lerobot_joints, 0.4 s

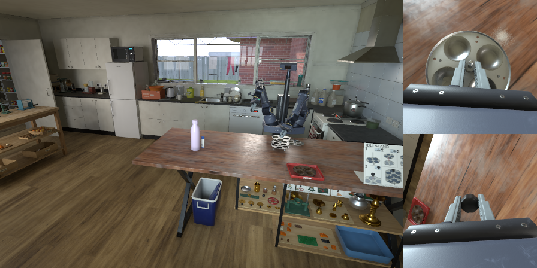R joints 34 1 27 93 -37 50 -112, 498 -404 359, 55 -26 -80, -79 -46 -40, 30. L joints -37 55 -19 84 46 19 115, 600 -109 133, 44 -50 -75, -75 -66 0, 17. Torso joints 593. Base. Camera 2734 -516 894, -92 -17 -34, -18 98 0
{"right_j1.pos": 34.0, "right_j2.pos": 0.8, "right_j3.pos": 27.4, "right_j4.pos": 93.3, "right_j5.pos": -36.5, "right_j6.pos": 49.6, "right_j7.pos": -111.8, "right_grip.pos": 27, "left_j1.pos": -36.5, "left_j2.pos": 54.6, "left_j3.pos": -18.8, "left_j4.pos": 83.6, "left_j5.pos": 46.1, "left_j6.pos": 18.9, "left_j7.pos": 114.9, "left_grip.pos": 15, "t1.pos": 593.3, "forward.pos": 0.0, "left.pos": 0.0, "turn_left.pos": 0.0}

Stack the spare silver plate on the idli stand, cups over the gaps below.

{"right_j1.pos": 34.0, "right_j2.pos": 0.8, "right_j3.pos": 27.4, "right_j4.pos": 93.3, "right_j5.pos": -36.5, "right_j6.pos": 49.6, "right_j7.pos": -111.8, "right_grip.pos": 0, "left_j1.pos": -34.3, "left_j2.pos": 56.0, "left_j3.pos": -16.1, "left_j4.pos": 84.0, "left_j5.pos": 47.0, "left_j6.pos": 16.5, "left_j7.pos": 112.4, "left_grip.pos": 38, "t1.pos": 593.3, "forward.pos": 0.0, "left.pos": 0.0, "turn_left.pos": 0.0}
